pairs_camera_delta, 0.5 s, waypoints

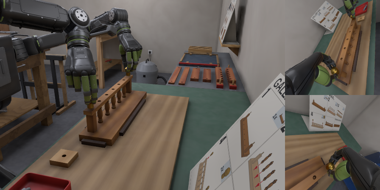R -146 6 650, 1 93 36, 29 34 -89, 20, tips 14 28 124, 23 64 125, 6 64 125, -10 41 57, -22 41 52. L -59 -111 958, 0 93 36, -53 -31 79, 19, tips 16 -30 124, 24 -65 125, 5 -64 124, -9 -41 58, -21 -40 52. Base. Camera 1243, 0 -93 -36

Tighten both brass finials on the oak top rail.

R: position x=+1 y=+0 z=+1 rotation rx=+0.1 ry=+41.3 rz=+16.0 grip=-16 thumb thumb_x=+4 thumb_y=+17 thumb_z=-4 index index_x=-1 index_y=-8 index_z=-2 middle middle_x=+0 middle_y=-9 middle_z=-3 ring ring_x=+0 ring_y=+2 ring_z=-1 little little_x=+0 little_y=+0 little_z=-1 | L: position x=+0 y=+1 z=+0 rotation rx=-0.6 ry=+42.0 rz=+16.0 grip=-16 thumb thumb_x=+1 thumb_y=-23 thumb_z=-8 index index_x=-2 index_y=+13 index_z=-4 middle middle_x=+0 middle_y=+10 middle_z=-4 ring ring_x=-1 ring_y=-2 ring_z=-2 little little_x=+0 little_y=-2 little_z=+0 | base forward=+0 left=+0 turn_left=+0.0
